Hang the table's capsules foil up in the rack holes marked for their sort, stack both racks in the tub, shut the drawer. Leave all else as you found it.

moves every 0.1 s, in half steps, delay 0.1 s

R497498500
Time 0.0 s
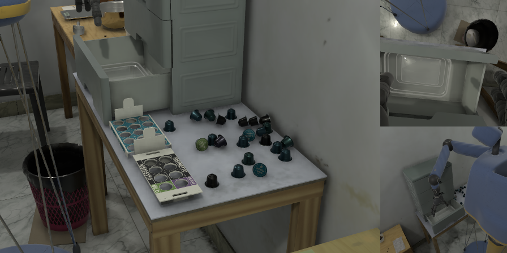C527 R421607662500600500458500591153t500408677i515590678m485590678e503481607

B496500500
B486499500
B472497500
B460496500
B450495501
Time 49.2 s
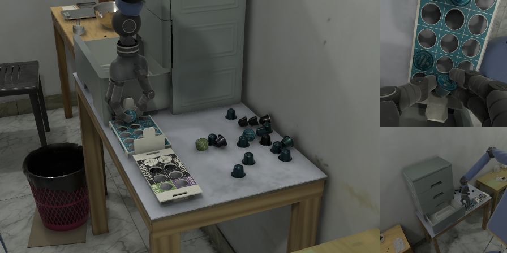C527 R460658582499600500414500450019t500479676i515518677m485522678e493518494

R501502503t500502499m500495499
R505506504t500501500m500498500
Rt500499500i500501500m500501500
R498500499t500498500i500503500m500502500
R498496499t500497500i500504500m500504500
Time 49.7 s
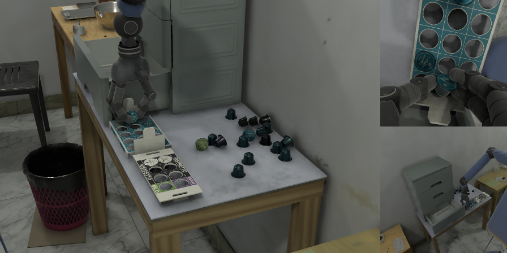C527 R461659582499600500414500450022t500477676i515519677m485524678e492519495

R497490501t500496500i500505500m500504500
R497480501t500488500i500513501m500511500
R500472500499502497500t500488500i500513501
R511474494499512497500i500511501
R526480485500524500500
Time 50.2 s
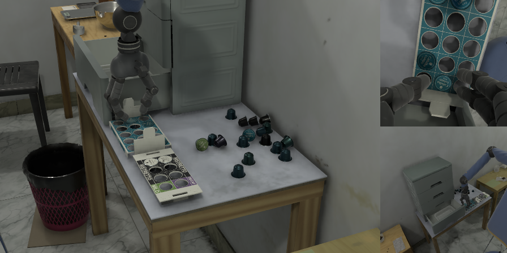C527 R462654582501600500412500453047t500465677i515533678m485534678e493516493

R552488469500544500500
R576498458500562500500
R588502450500572500500e498512428
R591502447500576500500e496506431
R591502449500578500500
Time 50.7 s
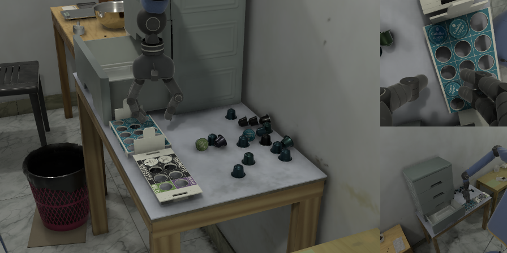C527 R483654570500600500400500510050t500463677i515535678m485535678e492517475

R592502451500578500500
R592502451498576499500
R593502452499576497500e492514456
R594502450499578497500e492512458
R593500452499578497500e492516466
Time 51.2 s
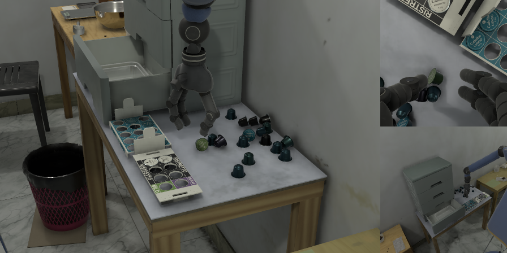C527 R510655556499600500435499576050t500463677i515535678m485535678e490521461

R593500452499578497500e494518478
R593502454501576498500e495518481
R587502456501570498500
R577502460498562499500
R551502476498542499500
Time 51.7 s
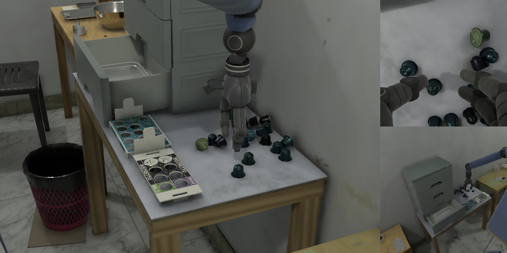C527 R535656543499600500499500600050t500463677i515535678m485535678e489525456

R524508488499522497500
R508510497
R500510500501502498500
hold
hold
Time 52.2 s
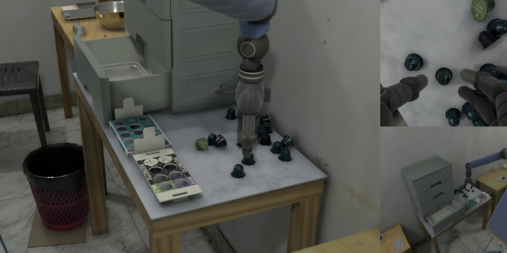C527 R539659541500600500509500600050t500463677i515535678m485535678e488528456

hold
hold
hold
R497496503
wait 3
R497516501t500508500i500492500m500491500
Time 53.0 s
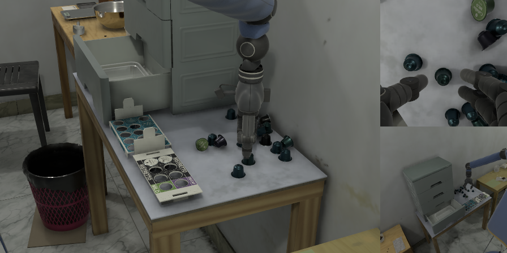C527 R539659541500600500509500600050t500463677i515535678m485535678e489528456

R496534498t500512500i500488500m500488500
R496536498t500512500i500488500m500487500
R498524499t500504500i500497500m500497500
R498512499t500504499i500497499m500496499
R497500501t500503500i500497500m500496500
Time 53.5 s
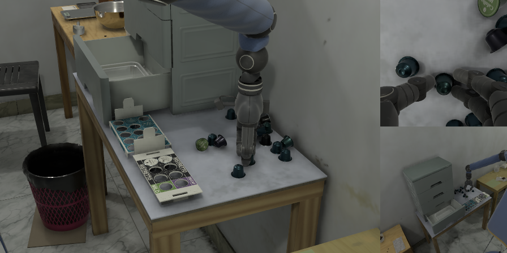C527 R539668541500600500509500600027t500475676i515524678m485524678e488532458

Rt500505500i500495500m500495500
hold
Rt500501499i500500499m500498499
R498494499t500503498i500499499m500496498
R498484499e502490505
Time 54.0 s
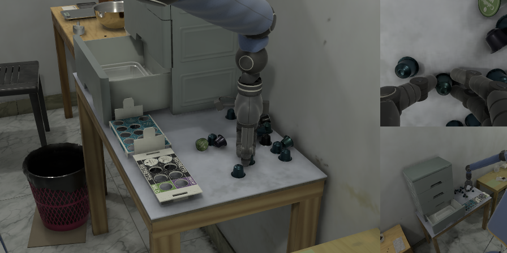C527 R538667541500600500509500600021t500478676i515520677m485521678e488532458

R497470501t500505499i500498500m500495499
R497446501m500495499
R496430500t500504499
R488426508502500505500i500499500m500494498
R470440514503500514500
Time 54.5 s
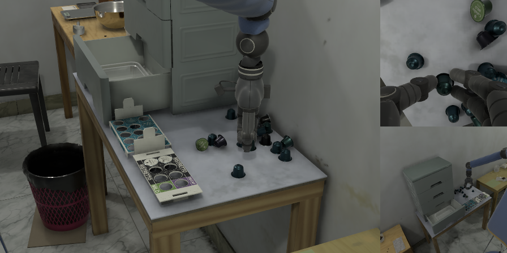C527 R537653541499600501509499600019t500479676i515518677m485522679e488525454

R450462522507498525500
R430480534511496535500e506494522
R415492538512496544500e507494535
R411492543513498547500e507512540
R406496543515498547500e507520540
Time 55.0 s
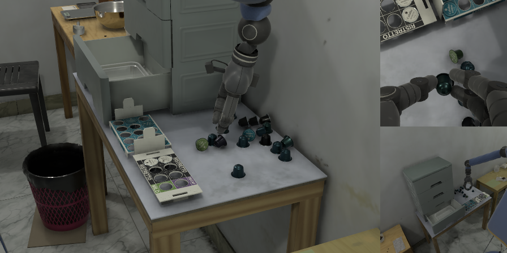C527 R518647551467594511508492599019t500479676i515518677m485522678e489523459

R406496543517496548500e503520540
R406498543518496546500e506532544
R406500543517498548500e502528548
R406500543517498548500e502534553
R404500543518498546500e500550548
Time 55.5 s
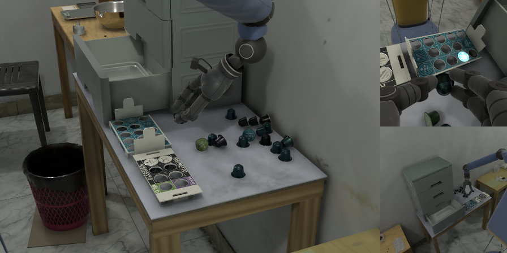C527 R492646563430568522511480597019t500479676i515518677m485522678e490529468

R404502543518498546500
R404502543518498546500e494558556
R407504542518500546500e494550556
R413504538515500541500
R434510529511500531500
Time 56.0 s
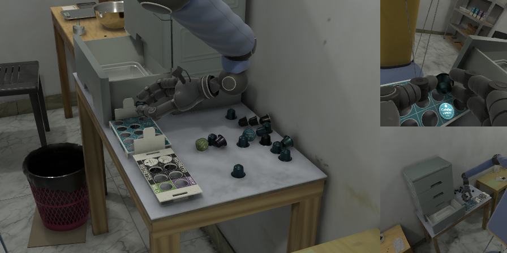C527 R467646574409531529520471594019t500479676i515518677m485522678e489544479

R456520518509500521500
R476534510504500510500
R492540503
R496534500
R496520500
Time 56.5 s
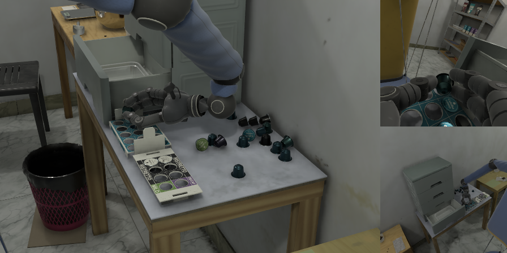C527 R461655577407521530523470593019t500479676i515518677m485522678e487552488

R496508500
hold
R497498501
hold
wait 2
R499506497t500502500m500497499
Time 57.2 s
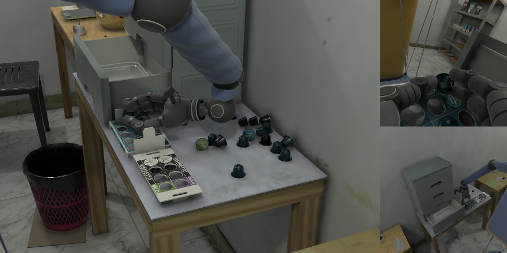C527 R461656577407521530523470593019t500479676i515518677m485522678e486553488

R502512496t500499500m500499500
R501508498t500498500i500502500m500502500
R501502498t500497500i500503500m500503500
Rt500497500i500505500m500504500
R497496501t500493500i500509501m500507500
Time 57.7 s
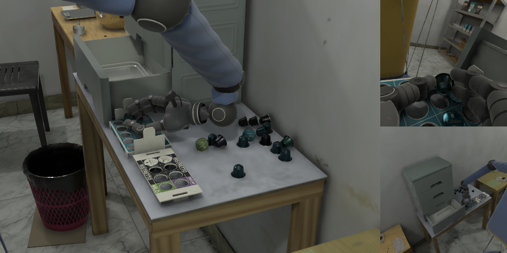C527 R462659576407521530523470593025t500476677i515521677m485524679e486553490

R497490501t500488500i500514501m500511500
R497484501
R497476501t500493500i500508500
R496466500
R496448500i500502500
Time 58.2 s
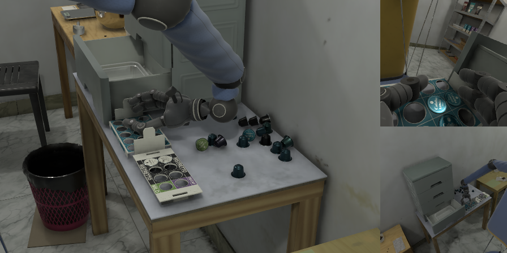C527 R463654576407521530523470593049t500463677i515534678m485535679e487551487

R498432499
R508434490498500495500
R523448481495500487500
R544470466491500475500
R563490452487500464500
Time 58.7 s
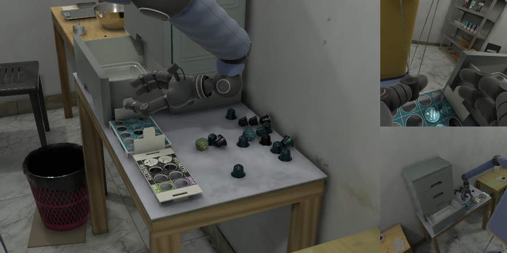C527 R469640572410533529520472594050t500463677i515535678m485535679e489540474

R575500444483502458500
R577502441482502456500e505434457
R577502441482500454500
R578502443482500454500
R576504443482502454500
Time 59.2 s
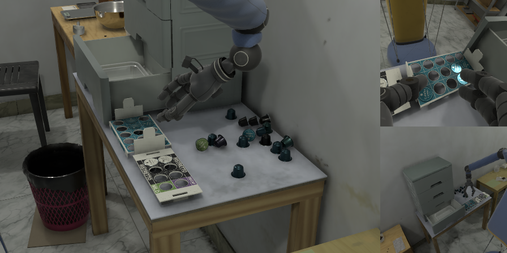C527 R491643555432570522511481597050t500463677i515535678m485535679e490523460

R577504441482502454500
R576504441483502452500e494454463
R576506443485502453500e495458465
R576506443484502454500
R575508444482504454500
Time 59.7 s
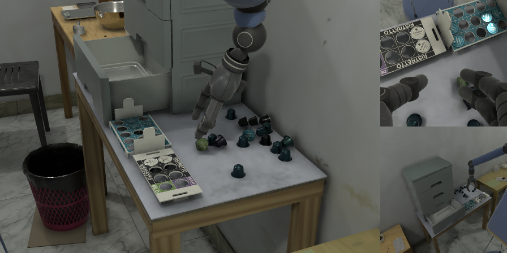C527 R514646538468594510508492599050t500463677i515535678m485535679e488512449

R572508446484504454500
R564510451486502460500
R545518465491500470500e498500490
R523528481495500481500e500508500
R509538495
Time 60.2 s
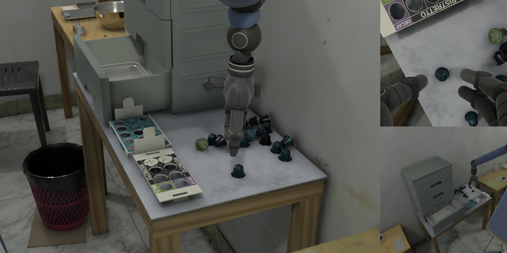C527 R530651526498600501509499600050t500463677i515535678m485535679e486509444

R500544500
R496536500499500497500
R496522500
R497508501
R496500500500500500500
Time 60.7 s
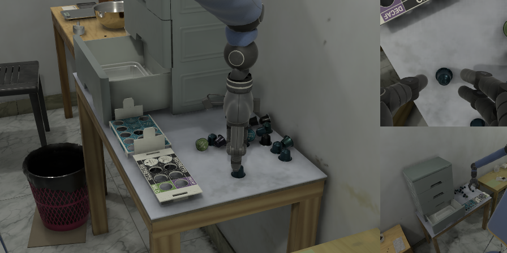C527 R531659526500600500509500600050t500463677i515535678m485535679e487514445

hold
hold
R499516502t500504500i500496500m500495499
R499534502t500512500i500488500m500487499
R497536501t500512500i500488500
R497524501t500512500i500488500m500488500e505518515
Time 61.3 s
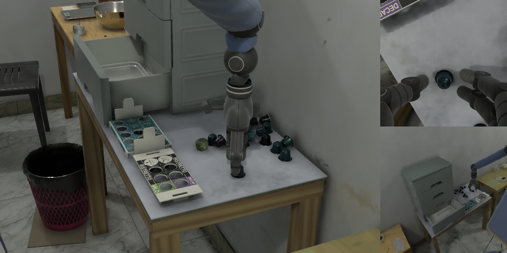C527 R531665526500600500509500600036t500470677i515529678m485528678e487518447

R496512500t500502500i500498500m500499500e502508510
Rt500505498i500496499m500496499
Rt500501500i500499500m500499500
Rt500504499i500497499m500497499
Rt500504499i500497499m500496499
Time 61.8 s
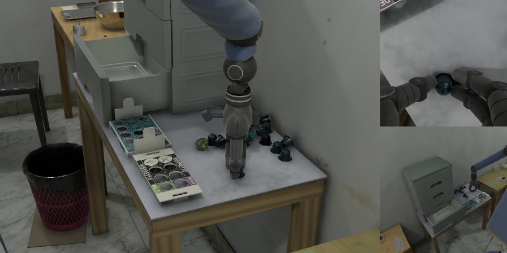C527 R530667526500600500509500600022t500477676i515521678m485522678e487519448

R499494502
R499486502
R497472501
R497450501
R497430501
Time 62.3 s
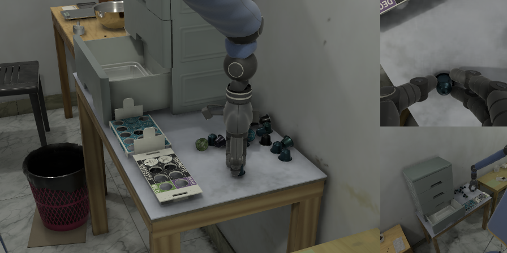C527 R531664526500600500509500600019t500479676i515519677m485522678e487516446

R497416501e497458486
R495412502502502501500
R480420511507510499500
R460436524517520496500
R437458537530532495500e465508412
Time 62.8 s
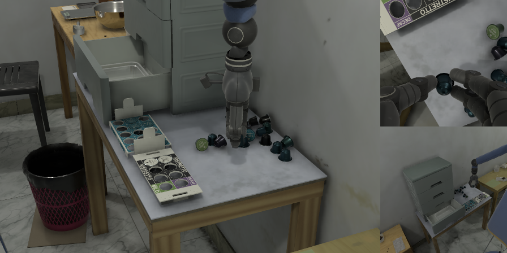C527 R528642528502600505515495599019t500479676i515519677m485522678e483507435

R417478548541542495500e456530397
R407490552546546499500e448548396
R405496556550548504500e444554401
R407498557552546506500e441558406
R405496556554544510500e440560419
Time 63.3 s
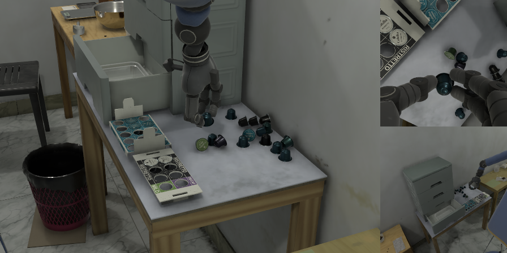C527 R506638542513591539551460576019t500479676i515519677m485522678e470517410

R405498556556542512500e442562426
R406498554557538515500e447564441
R412498550556534517500
R418498546552530520500
R423500544550526521500e474562485
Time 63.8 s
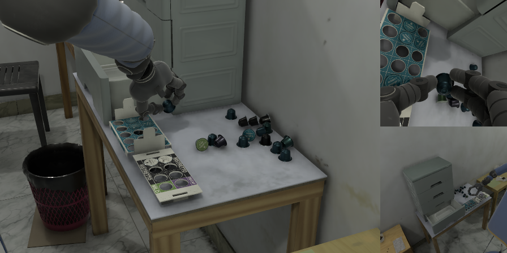C527 R482637558523566572578444527019t500479676i515519677m485522678e458533397

R426502543548522520500e486562503
R426502543550520521500e488574512
R423504544549518523500e487590521
R427506541549516523500e486598529
R439518533540512519500
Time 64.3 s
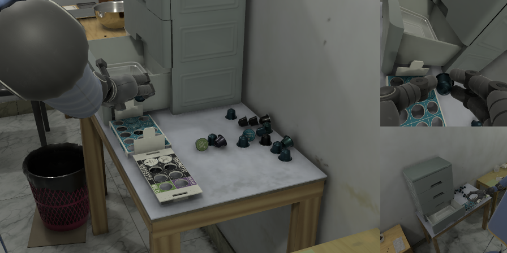C527 R462636571528536589590459488019t500479676i515519677m485522678e456554402

R455532525530506512500
R474550515517504505500
R489560506508502501500
R496560500e498534521
R496554498500500500500e501524520
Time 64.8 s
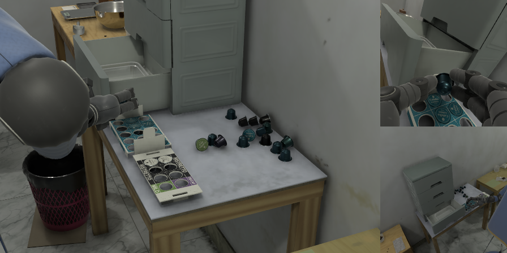C527 R454648575530520593593470477019t500479676i515519677m485522678e453570410

R497540501
R497526501
R496510500
R497500501
hold
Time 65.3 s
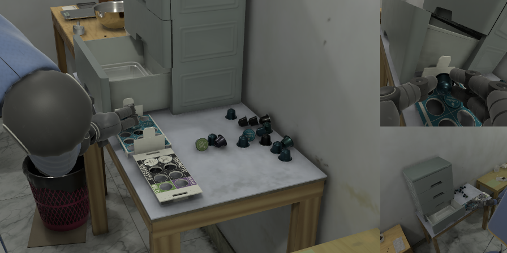C527 R454656575530521593593470477019t500479676i515518677m485522678e453573412

hold
R496506500
R494514500t500501500m500498500
R494510500t500499500i500501500m500501500
R495502496t500498500i500502500m500502500
Rt500497500i500504500m500503500
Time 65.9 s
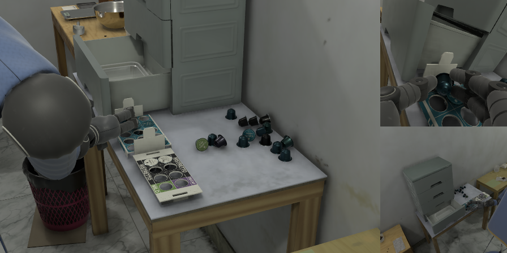C527 R454659575530521593593470477021t500478676i515519677m485523678e452575412

R498496499t500496500i500505500m500504500
R497490501t500489500i500512501m500510500
R497484501t500488500i500513501m500510500
R497478501m500508500
R497468501e506480492
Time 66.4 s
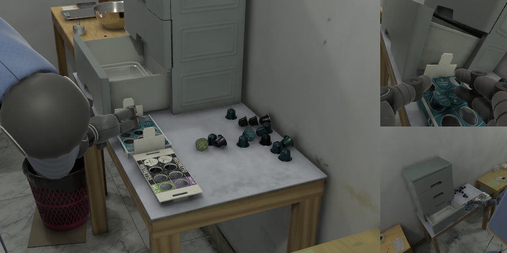C527 R453657574530521593593470477044t500466676i515531678m485533678e452573411

R497446501i500503500e507468483
R499426502e504460474
R504422500495498496500e506450470
R513428499489496489500e509442473
R535450499474490474500e515430478
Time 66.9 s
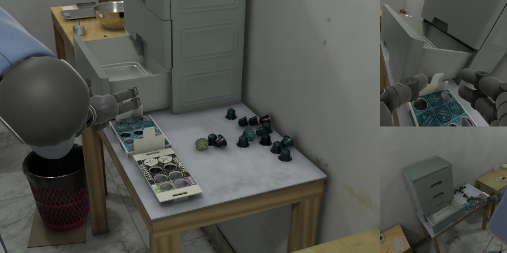C527 R454640574530523593592467479050t500464676i515535678m485535678e454562405

R555474499460484462500
R569494496451478456500e509438478
R576502495446472452500e498462478
R575504492444466453500e508466492
R575504492445464455500e530454517
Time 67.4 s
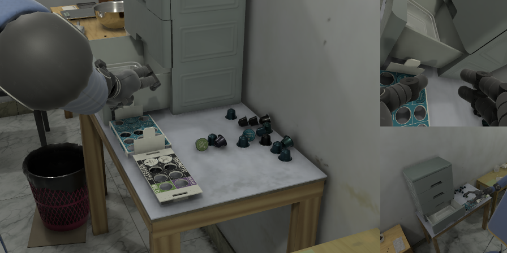C527 R472637573526548583572432517050t500464676i515536678m485535678e458549402

R577504493448460459500e547442539
R578506494446454463500
R581506492445450464500
R582506491445446466500
R582506491446442469500e565436594
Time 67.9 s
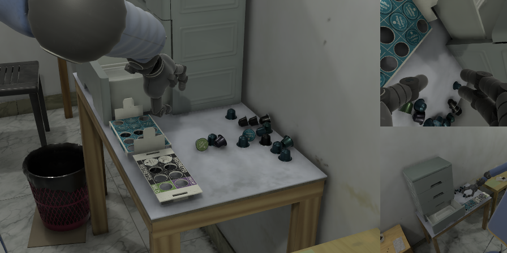C527 R494640569519576562524435572050t500463676i515536678m485535678e472534416

R583504493448438474500
R586504492448434479500
R586506492449432483500
R587506493451432488500e553442643
R587506495453430493500e547442654
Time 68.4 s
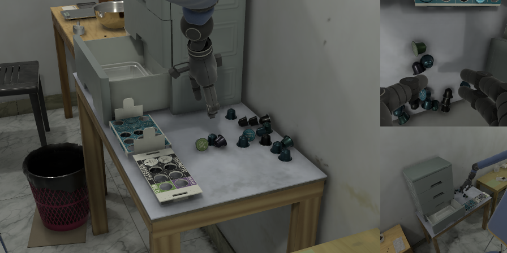C527 R518643565509595530460476588050t500463676i515536678m485535678e487518447

R580506494458432498500e536456649
R570510494464440503500e526472641
R549522497473458502500
R525536502485478500500
R506550500494492500500
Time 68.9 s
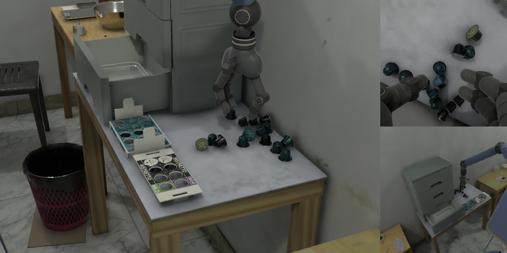C527 R537647563500600502420499560050t500463676i515536678m485535678e492511476

R500554500498498499500
R497546501
R496530500
R497512501
R497504501
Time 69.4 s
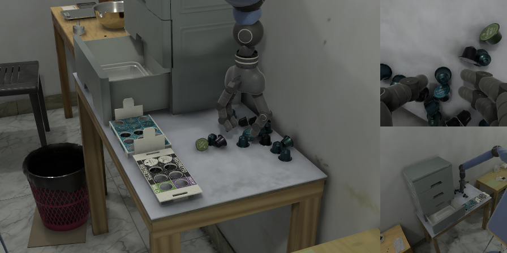C527 R538659563500600500418500558050t500463676i515536678m485535678e493518480

hold
hold
hold
hold
R497516501t500504500i500496500m500495500
R497532501t500511500i500489500m500488500e500526520
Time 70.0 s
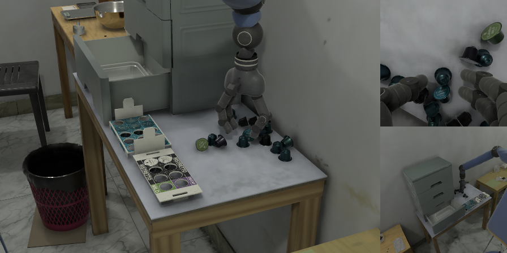C527 R538660563500600500418500558050t500464676i515536678m485535678e492519480

R497534501i500489500m500488500e499522519
R497524501t500511500i500489500m500488500
R497512501t500504501i500496501m500495500
Rt500504501i500496501m500495500
Rt500499500i500499500m500499500
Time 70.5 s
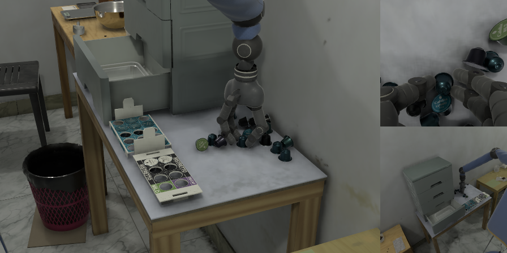C527 R538668563500600500418500558024t500476677i515523678m485521678e492523483

Rt500503499i500498499m500497499
Rt500505498i500497498m500496498
R497494501
R497486501m500495499
R498472499i500498500
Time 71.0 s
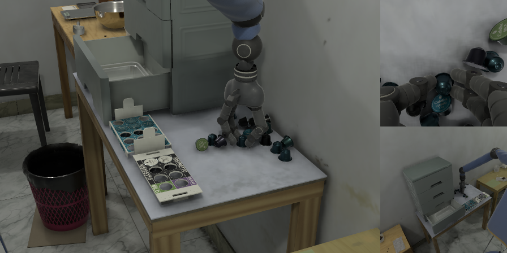C527 R538667563500600500418500558020t500478676i515520677m485521678e492522482

R498450499i500499500
R497430501t500504499
R497416501
R494412500500504500500e502452486
R482420501505516498500
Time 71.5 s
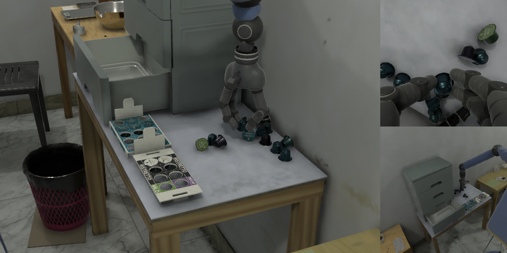C527 R538650563501600501419500558019t500478676i515519677m485521679e493511476

R464436503511530494500
R444462500522550489500
R428480501531566489500
R420492499536572491500e473542383
R419498503541574495500e468546389
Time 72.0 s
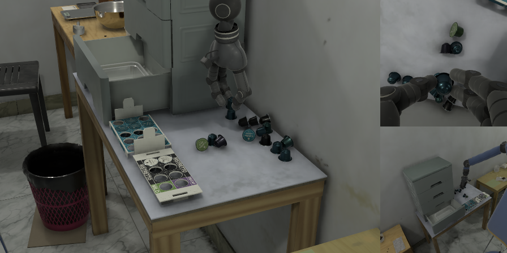C527 R525639563513598517451492587019t500478676i515519677m485521679e488513450

R417500507544572499500e464556394
R420500506547570502500e458564398
R420500504552568506500e452566398
R421498502554566510500e447562402
R421500502557562513500e442566409
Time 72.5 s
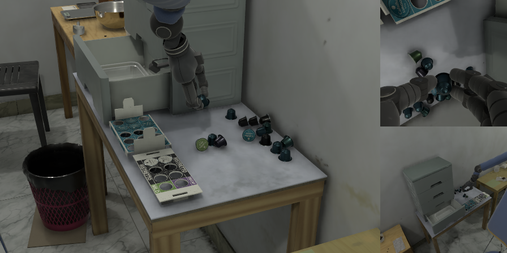C527 R504638565532585541515452587019t500478676i515519677m485521679e477528424

R425500504557556515500i500499500m500493498
R431500504556550517500
R436498502554544516500
R439498501553540518500e444566447
R442500500552536520500e448566459
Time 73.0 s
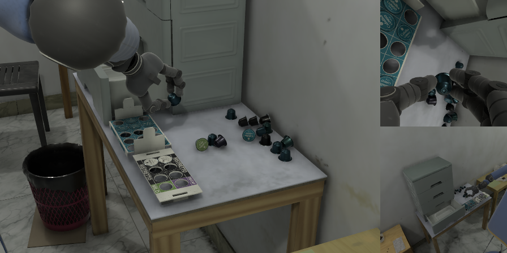C527 R485637566546565560557426536019t500478676i515518677m485521679e463546407

R444502500553532518500e451572471
R442500498555530519500e452576480
R441500497556530521500e453580487
R438502498559528525500e452586495
R435506499565526527500e450590501
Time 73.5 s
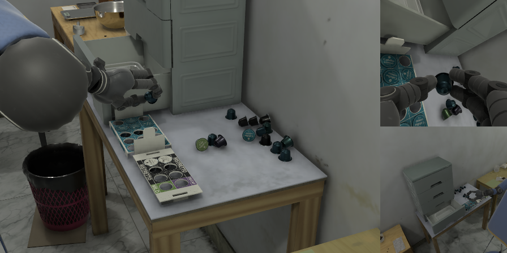C527 R470636566555543572576438479019t500478676i515518677m485521679e451566403

R438512498563522526500e451588508
R451524497548516520500
R468538500530510510500
R484554502516504504500
R495564502
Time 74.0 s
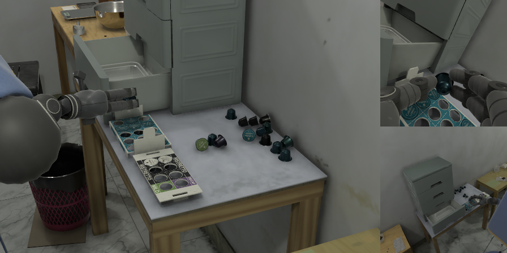C527 R458642566560522577579470447019t500478676i515518677m485521679e441584406

R497560501e496522516
R497548501e498516514
R497532501e497510507
R496518500e498506504
R496508500
